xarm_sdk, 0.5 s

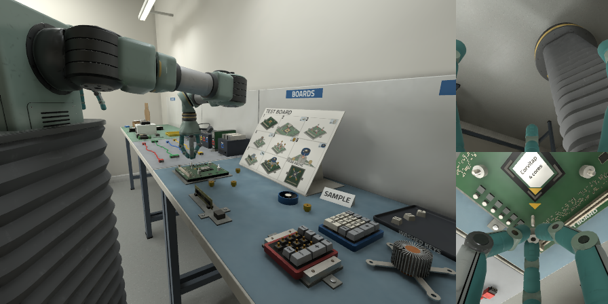R 519 -303 74, 0 0 -100, -71 71 0, 7, tips 0 -11 146, 11 6 146, -10 6 146. L 444 90 283, 0 0 -100, 0 -100 0, 142, tips 0 82 147, 71 -41 147, -71 -41 147. Base. Camera -410 -476 300, 97 2 -22, 1 -100 -1
right.set_servo_cartesian([519.1, -302.8, 73.6, 180.0, -0.1, -134.9])
right.set_gripper_position(44)
right.move_thumb(0.0, -10.6, 145.9)
right.move_index(11.1, 6.2, 145.6)
right.move_middle(-10.4, 5.6, 145.9)
left.set_servo_cartesian([443.9, 90.2, 282.7, -179.9, 0.1, 0.1])
left.set_gripper_position(850)
left.move_thumb(0.0, 82.0, 146.6)
left.move_index(71.1, -41.1, 146.5)
left.move_middle(-71.1, -41.0, 146.5)
base.move(0.0, 0.0, 0.0)

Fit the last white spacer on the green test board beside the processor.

right.set_servo_cartesian([519.6, -303.4, 60.2, 180.0, -0.1, -135.0])
right.set_gripper_position(0)
right.move_thumb(0.0, -3.1, 142.2)
right.move_index(1.5, 1.1, 140.1)
right.move_middle(-0.6, -0.2, 140.3)
left.set_servo_cartesian([443.7, 90.1, 282.8, -179.8, 0.0, 0.1])
base.move(0.0, -0.1, 0.0)
